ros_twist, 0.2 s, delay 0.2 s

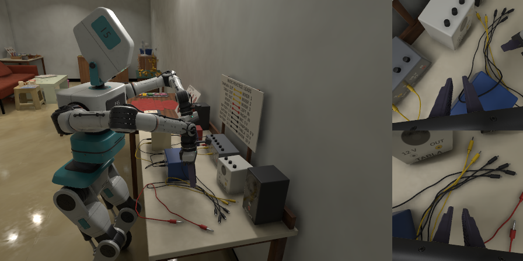R 548 -135 74, 14 -3 -99, 2 -100 3, 21. L 527 73 166, 32 -13 -94, -38 -93 0, 23. Base. Camera 661 -1071 696, -11 93 -36, 99 13 4

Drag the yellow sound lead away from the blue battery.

right_twist: {linear: {x: 0.201, y: -0.012, z: 0.012}, angular: {x: 0.02, y: -0.17, z: -0.60}}
right_gripper: {position: 0.021}
left_twist: {linear: {x: 0.000, y: 0.000, z: 0.000}, angular: {x: 0.00, y: 0.00, z: 0.00}}
left_gripper: {position: 0.023}
cmd_vel: {linear: {x: 0.000, y: 0.000}, angular: {z: 0.00}}
